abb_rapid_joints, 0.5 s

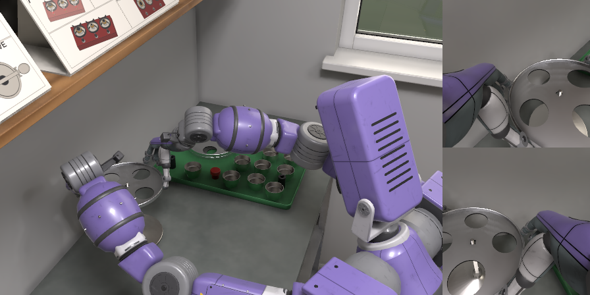R joints 138 -5 -83 47 -111 72 -106, 694 128 180, 7 34 -94, 98 -22 -1, 73, tips 14 -13 121, 15 105 124, 6 44 74, -10 40 66. L joints 120 34 -37 50 63 -86 12, 710 288 180, -1 -33 -95, -100 0 1, 72, tips 13 11 122, 16 -108 123, 6 -43 75, -10 -40 66. Torso joints 305. Base. Camera -144 713 952, 58 -58 -57, -71 -70 0
T_ROB_R: MoveAbsJ [138.0,-5.0,-82.9,46.7,-110.7,72.1,-106.2], vmax, fine, tool0;
T_ROB_R: g_MoveTo 72.9;
T_ROB_R: Set_thumb [13.7,-13.5,121.4];
T_ROB_R: Set_index [15.1,105.1,123.7];
T_ROB_R: Set_middle [6.5,43.7,73.9];
T_ROB_R: Set_ring [-10.0,40.2,66.5];
T_ROB_L: MoveAbsJ [120.3,33.6,-36.5,49.9,63.1,-85.8,11.8], vmax, fine, tool0;
T_ROB_L: g_MoveTo 72.1;
T_ROB_L: Set_thumb [12.5,11.2,121.7];
T_ROB_L: Set_index [15.5,-108.4,122.6];
T_ROB_L: Set_middle [6.0,-43.5,74.9];
T_ROB_L: Set_ring [-10.2,-40.0,65.7];
Set_torso [304.6];
Set_base [0.0,0.0,0.0];

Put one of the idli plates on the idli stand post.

T_ROB_R: MoveAbsJ [137.3,-5.0,-83.2,47.5,-110.6,70.9,-105.9], vmax, fine, tool0;
T_ROB_R: g_MoveTo 58.1;
T_ROB_R: Set_thumb [19.4,-8.2,122.2];
T_ROB_R: Set_index [20.2,92.3,127.5];
T_ROB_R: Set_middle [6.4,43.7,73.8];
T_ROB_R: Set_ring [-9.8,40.2,66.9];
T_ROB_L: MoveAbsJ [119.0,33.6,-36.2,51.0,63.9,-85.2,11.3], vmax, fine, tool0;
T_ROB_L: g_MoveTo 57.6;
T_ROB_L: Set_thumb [16.2,7.8,122.9];
T_ROB_L: Set_index [21.5,-107.4,122.6];
T_ROB_L: Set_middle [6.0,-42.7,74.4];
T_ROB_L: Set_ring [-10.2,-40.0,65.6];
Set_base [0.1,-0.1,0.0];
